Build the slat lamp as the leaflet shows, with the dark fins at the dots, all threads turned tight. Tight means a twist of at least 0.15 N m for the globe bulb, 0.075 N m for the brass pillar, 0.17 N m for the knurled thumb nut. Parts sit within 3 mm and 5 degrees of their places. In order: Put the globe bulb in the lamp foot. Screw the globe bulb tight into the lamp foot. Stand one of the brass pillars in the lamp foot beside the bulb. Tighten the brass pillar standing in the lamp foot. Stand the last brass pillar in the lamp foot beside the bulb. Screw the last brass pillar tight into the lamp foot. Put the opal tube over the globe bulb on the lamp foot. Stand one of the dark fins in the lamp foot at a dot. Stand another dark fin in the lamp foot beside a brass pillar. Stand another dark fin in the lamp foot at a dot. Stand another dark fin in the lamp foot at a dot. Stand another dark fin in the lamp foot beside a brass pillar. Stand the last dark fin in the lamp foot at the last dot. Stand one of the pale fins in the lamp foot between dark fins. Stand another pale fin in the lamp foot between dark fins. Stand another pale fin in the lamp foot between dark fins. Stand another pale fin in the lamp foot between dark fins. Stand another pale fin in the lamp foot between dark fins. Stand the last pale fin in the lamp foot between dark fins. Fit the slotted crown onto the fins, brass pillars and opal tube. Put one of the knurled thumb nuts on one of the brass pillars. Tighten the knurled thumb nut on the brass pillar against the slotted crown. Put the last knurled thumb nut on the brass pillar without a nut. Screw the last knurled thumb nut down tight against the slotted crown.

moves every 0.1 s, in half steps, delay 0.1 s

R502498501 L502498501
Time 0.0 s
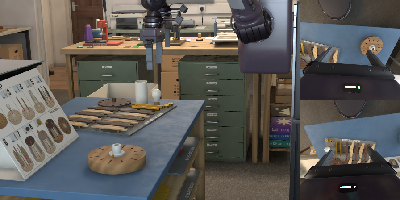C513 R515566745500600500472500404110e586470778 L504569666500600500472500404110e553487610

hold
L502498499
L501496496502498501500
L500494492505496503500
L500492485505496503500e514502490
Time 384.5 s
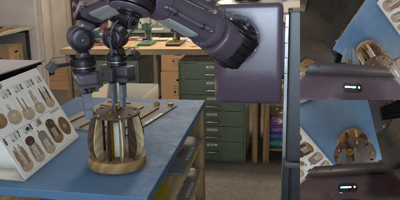C513 R474595636500600500579500438023e520503691 L457588579503600505468496595008e495503514

R504498501500540500500
R504498501499536498500
R504498501498524499500
hold
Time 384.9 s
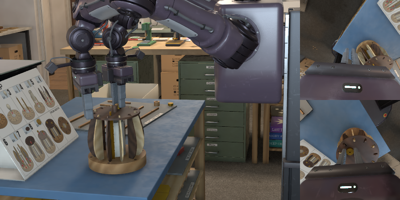C513 R474595636500600500560500420024e520503691 L457588579503600506468496595008e495503514

R504500501500502500500
hold
R504500501500500500510
hold
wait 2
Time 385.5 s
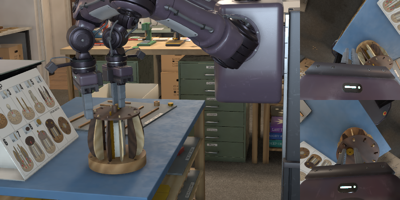C513 R474595636500600500558500419024e520503691 L457588579503600506468496595008e495503514

hold
hold
R501496502
R501492502
R503486503
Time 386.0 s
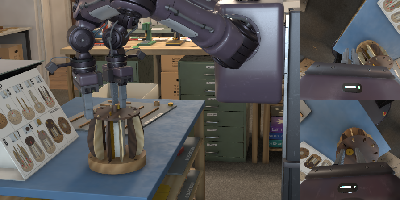C513 R474595636500600500558500419034e520503691 L457588579503600506468496595008e495503514

R508478514500496500500
R512474528500488500503
R519480551499478502500
R524492574499470502500e544488552
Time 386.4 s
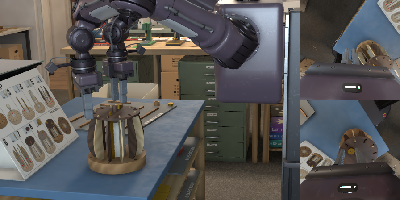C513 R475591638500600500562500421034e522501693 L457588579503600506468496595008e495503514

R529502592500464500500e550492556
R533506597500460500500e555500561
R533512599501458502500e557506560
R533514599501458502500e560508555
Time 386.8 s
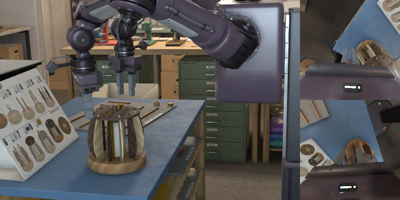C513 R480590657499600499580500440037e534500707 L457588579503600506468496595008e495503514

R533518597500458500500e558512550
R533520597500456500500e557516544
R531524597500456500500e553518539
R531526597502458499500e549520533
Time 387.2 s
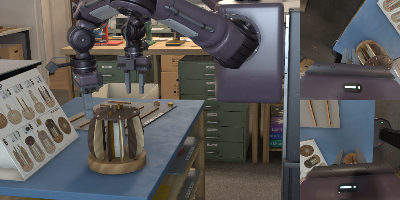C513 R487595679499600498595501470037e548502719 L457588579503600506468496595008e495503514

R530526595502458499500e545532533
R532526595502456499500e545540533
R533528597502456499500e543536527
R532528595502458499500e538538522
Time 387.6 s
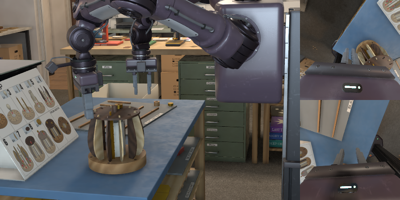C513 R493601701500600498600500502037e560509727 L457588580503600505468496595008e495503514

R530528595501458498500e533538520
R530526595499458498500e527536515
R530524595500458500500e529534512
R533524597502458499500e524532510
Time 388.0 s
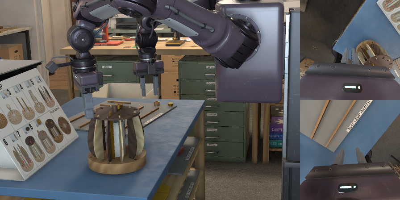C513 R500607723502600497594499534037e570518732 L457587580503600505468496595008e495503514

R533524597502458499500e519526507
R532522595502458499500e512524505
R532522595502458501500
R530522595501458502500
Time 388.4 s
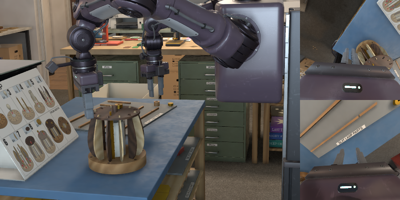C513 R507613745503600498578499562037e575525734 L457588580503600505468496595008e495503514

R530522595501458502500e488514501
R532522595502458501500e486520502
R534524594502458501500e477516500
R532524593501456502500e462516499
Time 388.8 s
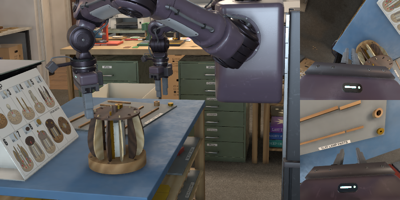C513 R513619767502600499555500584037e575529734 L457587580503600505468496595008e495503514

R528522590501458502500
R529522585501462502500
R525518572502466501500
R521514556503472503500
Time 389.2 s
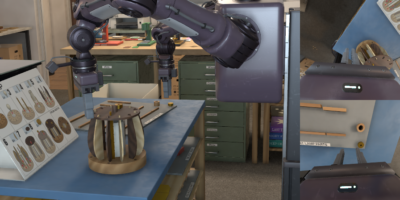C513 R520625788501600498526501596037e565532733 L457588580503600505468496595008e495503514

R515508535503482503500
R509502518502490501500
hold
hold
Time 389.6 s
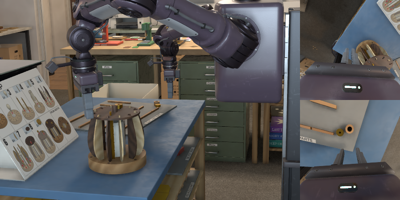C513 R523627797500600500511500599037e557537731 L457588580503600505468496595008e495503514

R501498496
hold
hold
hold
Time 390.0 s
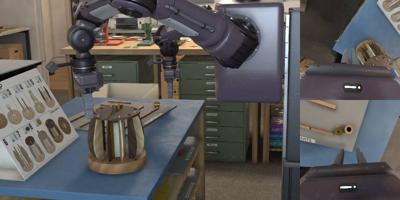C513 R523628797500600500511500599037e556537731 L457588580503600505468496595008e495503514

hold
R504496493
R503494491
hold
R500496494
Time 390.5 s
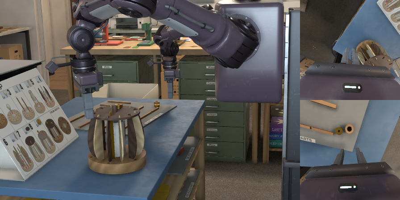C513 R523627797500600500511500599037e558536732 L457588580503600505468496595008e495503514

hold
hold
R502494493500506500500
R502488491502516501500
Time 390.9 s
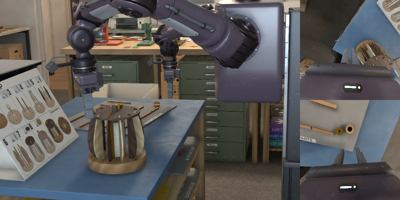C513 R523627797500600500511500599037e558536732 L457588580503600505468496595008e495503514

R500478485506532505500
R498470478507548508500
R488470474504562513500
R478478475500572515500
